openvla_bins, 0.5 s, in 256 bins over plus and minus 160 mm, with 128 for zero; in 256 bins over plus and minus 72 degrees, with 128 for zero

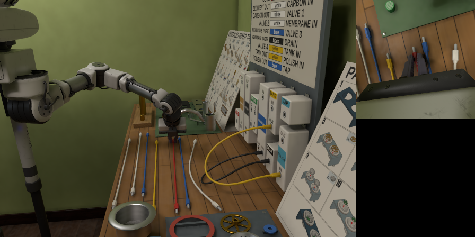R -21 93 1290, 2 67 75, 100 -5 2, 11. Base. Camera 505, -4 -95 -31

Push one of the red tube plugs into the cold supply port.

125 82 109 129 150 135 0 128 128 128
